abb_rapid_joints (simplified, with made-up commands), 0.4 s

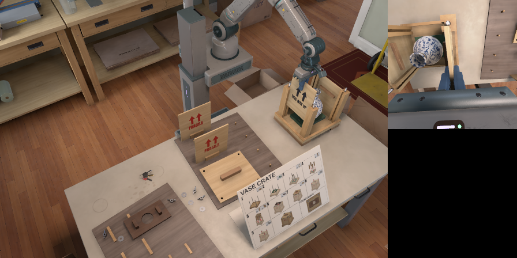R joints 78 30 -5 93 3 58 7, 137 -530 310, 0 1 -100, -100 1 0, 6. Torso joints 607. Base. Camera -814 -1258 1361, 29 57 -77, 86 -50 -5
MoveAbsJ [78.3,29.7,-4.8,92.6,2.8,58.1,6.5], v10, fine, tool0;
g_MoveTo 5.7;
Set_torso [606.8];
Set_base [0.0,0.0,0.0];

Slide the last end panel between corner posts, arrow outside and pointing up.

MoveAbsJ [78.6,35.9,-4.3,96.8,3.2,47.7,6.2], v300, fine, tool0;
g_MoveTo 0.0;
Set_base [0.1,0.0,0.0];
